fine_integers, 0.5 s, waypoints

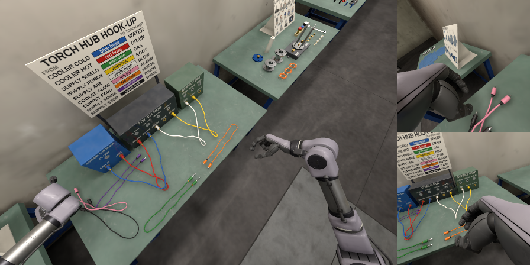R 420 -243 278, -28 64 -72, 95 26 -14, 23, tips 15 28 124, 22 66 125, 5 66 125, -11 40 66, -27 38 59. L 213 630 127, 9 11 -99, 57 -82 -4, 23, tips 15 -28 124, 22 -66 125, 5 -66 125, -11 -40 66, -27 -38 60. Base. Head 0 64. Camera 222 0 874, 44 0 -90, 0 -100 0
42038,-24282,27837,-15186,-18843,-4472,2275,1520,2821,12437,2216,6597,12542,500,6594,12533,-1134,4039,6588,-2711,3791,5931,21284,63041,12694,-29197,-9195,-1798,2297,1500,-2785,12396,2214,-6568,12512,500,-6595,12506,-1132,-4022,6608,-2707,-3779,5990,0,0,0,2,11159

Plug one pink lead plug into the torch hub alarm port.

42000,-24220,27804,-15175,-18843,-4452,2298,1506,2751,12441,2273,6643,12524,500,6632,12551,-1155,4037,6597,-2740,3784,5940,21255,63098,12705,-29207,-9187,-1823,2326,1481,-2749,12390,2223,-6564,12514,500,-6625,12464,-1133,-4022,6617,-2716,-3776,5998,114,-164,-612,15,11158
